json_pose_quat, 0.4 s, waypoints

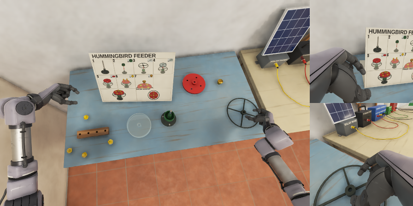R 380 -579 49, 53 29 -79, 37 -93 -9, 30, tips 15 15 124, 23 77 125, 5 44 74, -11 40 66, -27 38 59. L 537 312 226, -9 -62 -78, -99 0 11, 20, tips 15 -22 124, 23 -71 125, 5 -44 75, -11 -40 66, -27 -38 60. Base. Camera 215 -8 855, 36 -5 -93, -15 -99 0
{"right": {"position": [0.380, -0.579, 0.049], "rotation": [0.102, -0.933, -0.164, -0.304], "gripper": 0.030, "thumb": [0.015, 0.015, 0.124], "index": [0.023, 0.077, 0.125], "middle": [0.005, 0.044, 0.074], "ring": [-0.011, 0.040, 0.066], "little": [-0.027, 0.038, 0.059]}, "left": {"position": [0.537, 0.312, 0.226], "rotation": [0.270, 0.680, -0.652, 0.195], "gripper": 0.020, "thumb": [0.015, -0.022, 0.124], "index": [0.023, -0.071, 0.125], "middle": [0.005, -0.044, 0.075], "ring": [-0.011, -0.040, 0.066], "little": [-0.027, -0.038, 0.060]}, "base": [0.000, 0.000, 0.000]}

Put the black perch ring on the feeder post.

{"right": {"position": [0.387, -0.575, 0.034], "rotation": [0.101, -0.933, -0.164, -0.303], "gripper": 0.025, "thumb": [0.016, 0.020, 0.124], "index": [0.023, 0.073, 0.125]}, "left": {"thumb": [0.015, -0.023, 0.124], "index": [0.023, -0.071, 0.126], "little": [-0.027, -0.037, 0.060]}}
